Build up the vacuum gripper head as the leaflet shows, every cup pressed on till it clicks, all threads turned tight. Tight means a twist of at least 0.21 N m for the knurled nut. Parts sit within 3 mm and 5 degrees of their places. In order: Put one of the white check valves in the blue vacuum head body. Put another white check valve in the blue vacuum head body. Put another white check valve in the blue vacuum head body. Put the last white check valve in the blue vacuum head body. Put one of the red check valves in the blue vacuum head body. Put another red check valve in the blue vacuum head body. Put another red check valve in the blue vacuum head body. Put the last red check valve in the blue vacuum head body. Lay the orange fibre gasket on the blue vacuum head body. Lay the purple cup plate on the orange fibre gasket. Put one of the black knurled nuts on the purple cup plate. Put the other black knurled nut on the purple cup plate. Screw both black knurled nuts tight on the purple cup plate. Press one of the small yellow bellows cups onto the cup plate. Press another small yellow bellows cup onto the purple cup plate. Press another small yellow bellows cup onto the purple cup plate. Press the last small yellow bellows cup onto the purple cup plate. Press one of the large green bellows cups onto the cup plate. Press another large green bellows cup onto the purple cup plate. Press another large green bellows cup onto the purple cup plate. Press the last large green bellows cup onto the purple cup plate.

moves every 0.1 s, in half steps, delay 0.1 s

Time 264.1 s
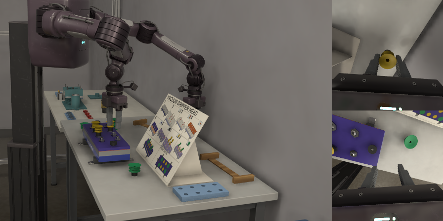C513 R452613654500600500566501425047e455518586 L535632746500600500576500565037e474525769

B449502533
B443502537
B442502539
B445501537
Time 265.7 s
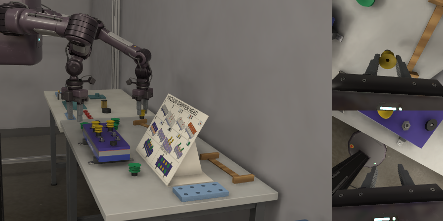C513 R411613671500600500580500440047e429518605 L474630778500600500561500579037e409525788

hold
L487490469
L473478435
L463472415500502500500
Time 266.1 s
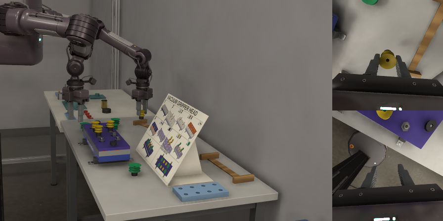C513 R412613671500600500580500440047e429518605 L473630773500600500561500579037e409525788

L460470406
L462472401
L462474401
L462472401500502500500
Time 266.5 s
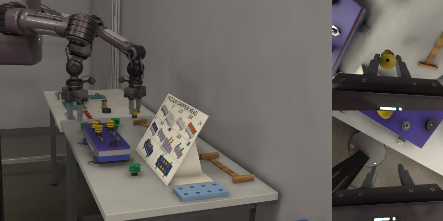C513 R411613671500600500580500440047e429518605 L466624752500600500562500579037e409522789

L463472403
L461474403
L461476402500502500500
L462482399
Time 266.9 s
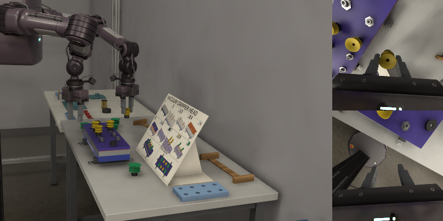C513 R411613671500600500580500440047e429518605 L458618730500600500563500578037e412522783

L462490401e529492432
L463504403e526490429
L465520413500502500500e518508432
L475538441e509524448
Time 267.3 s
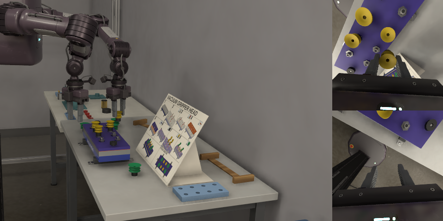C513 R411613671500600500580500440047e429518605 L450617708500600501563499577037e418521770

L485544469
L492528490
L496508501
hold
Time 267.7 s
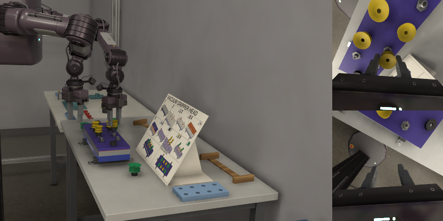C513 R411613671500600500580500440047e429518605 L448625701500600501564499577037e419525762

hold
L498498501
hold
L498500501
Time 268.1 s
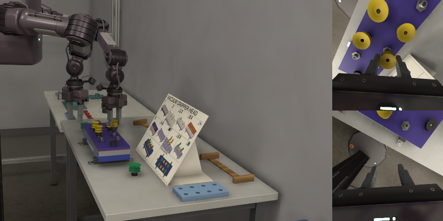C513 R411613671500600500580500440047e429518605 L448625701500600500564500577037e419525762

L498502501498500501500
L496504499
L496506501
L496508501
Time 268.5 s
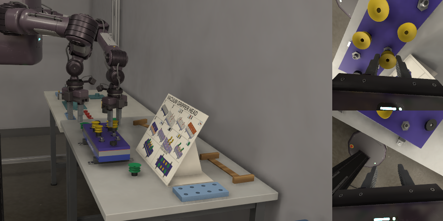C513 R411613671500600500580500440047e429518605 L448626701500600500564500577037e419526762

L498510501
L498510501
L498510501
L498510501
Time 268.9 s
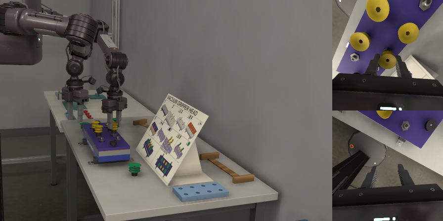C513 R411613671500600500580500440047e429518605 L448628701500600500564500577037e419527762

L496510501
L496510501
L496510501
L498514501
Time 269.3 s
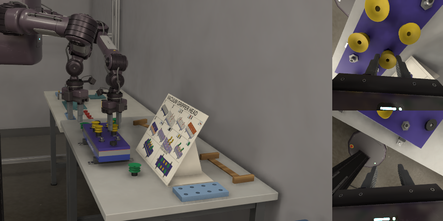C513 R411613671500600500580500440047e429518605 L448630701500600500564500577037e419528761

L498520501
L497522503
hold
hold
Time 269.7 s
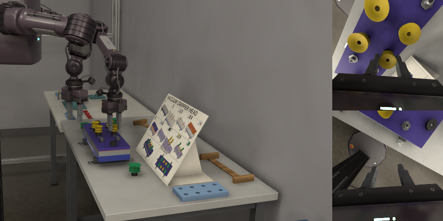C513 R411613671500600500580500440047e429518605 L448630701500600500564500577037e419528761

L496510501
L496500501501500502510
L496498501
L498496501
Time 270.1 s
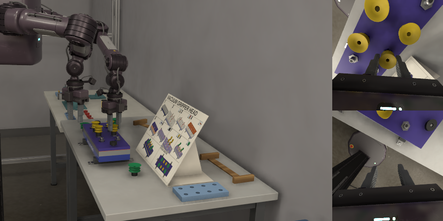C513 R412613671500600500580500440047e429518605 L448630701500600500564500577037e419528761

hold
hold
hold
R502500499500500500523 L497494503
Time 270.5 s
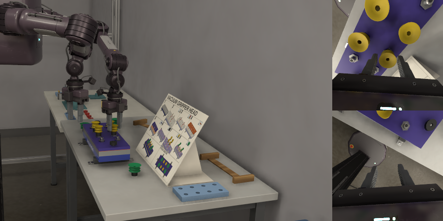C513 R411613671500600500580500440047e429518605 L448630701500600500564500577047e419528761

R523510487 L497468503
R551520475 L497442503
R570526464500502500500 L502442512
R581528458 L508456529
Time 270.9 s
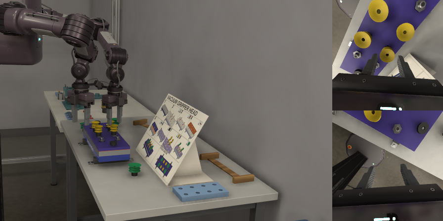C513 R420616667500600500580500440067e427518601 L448621702500600500564500577047e419525763

R584530457500502500500 L514468550
R585532459e490500484 L519476572
R586530461499502498500e496502495 L523482581
R586528461499504498500e501504502 L522486579
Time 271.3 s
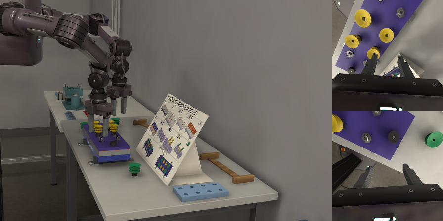C513 R439623657500600500579501439070e423518595 L452615714500600500564500577047e417520772

R584530457e505508509 L518490568
R584532457e510510516 L514492550
R584532457499502498500e515510524 L508494527
R581534458
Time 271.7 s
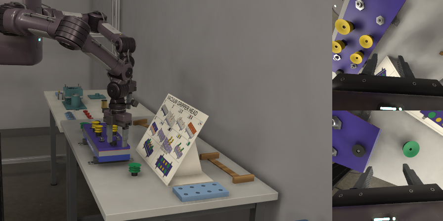C513 R459631648500600500578500437070e424520596 L456613727500600500564500577047e414517781

R569534467 L496498501
R553530475500502500500
R527516486
hold
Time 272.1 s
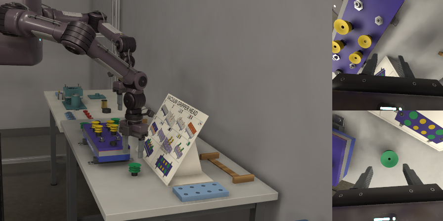C513 R473638641499600500577501436070e427524602 L456613727499600500564500577047e414517782

hold
R498496501
hold
hold
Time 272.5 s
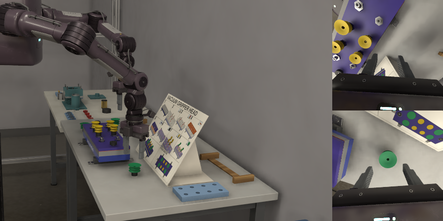C513 R474638641500600500577500436070e427524602 L456613727500600500564500577047e414517782

hold
R495498504 L499500503
L499500504
L497500503
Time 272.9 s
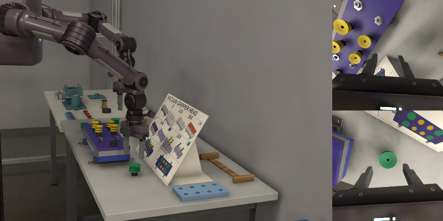C513 R473638641500600500577500436070e427524602 L456613728499600500564500577047e414517781

hold
hold
hold
R501524504501500497500
R506548504
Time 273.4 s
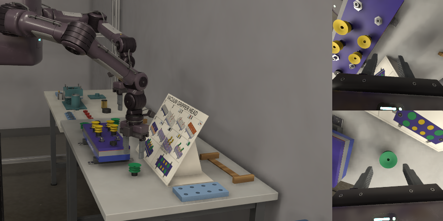C513 R473638641500600500577500436070e427524602 L456613728499600500564500577047e414517782

R503548503
R501540504
R499536503
R496530501
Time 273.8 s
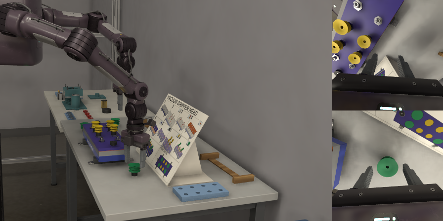C513 R475648642500600501577500436070e428531607 L456613728499600500564500577047e414517782

R496516499
hold
hold
R496498501500500500469
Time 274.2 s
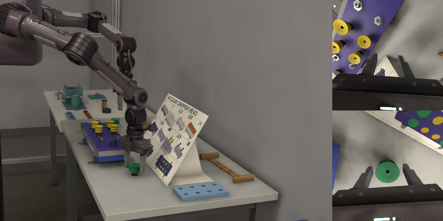C513 R475653642501600501577500436070e428533609 L456613728499600500564500577047e414517782

hold
hold
hold
hold
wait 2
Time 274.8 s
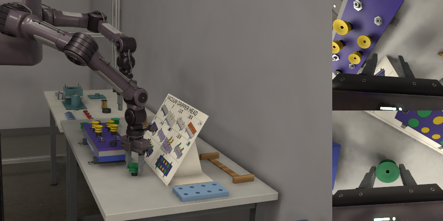C513 R475653642501600501577500436051e428533609 L456613728499600500564500577047e414517782

hold
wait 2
R498474501
R497448503e502468489
R491430516e504458488
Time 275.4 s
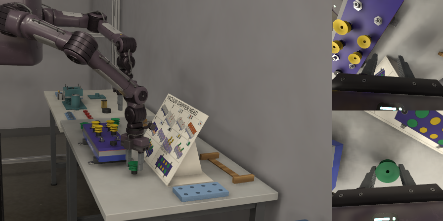C513 R475649642501600501577500436051e428532608 L456613728499600500564500577047e414517782

R480424533e506460494
R471426555
R464434570
R461444580
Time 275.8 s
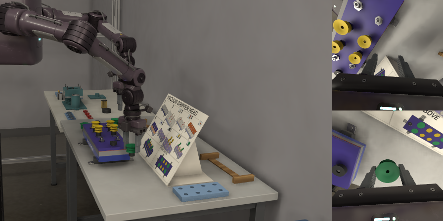C513 R470633651501600501577500436051e428523604 L456613728499600500564500577047e414517781

R458452585
R456460586
R455466588e519492548
R456474586e523494560
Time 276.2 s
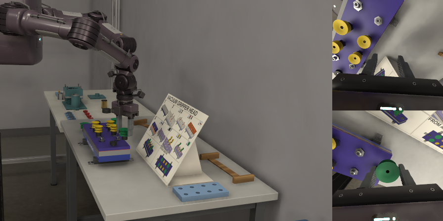C513 R461624669501600501577500436051e430520609 L456613728499600500564500577047e414517781

R459486581 Le502502495
R468510558
R483524536
R490522514
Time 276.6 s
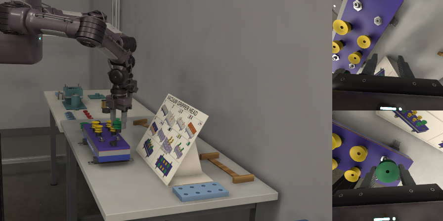C513 R453623684500600500577500436051e434519620 L456613728499600500564500577047e414516781

hold
hold
hold
hold
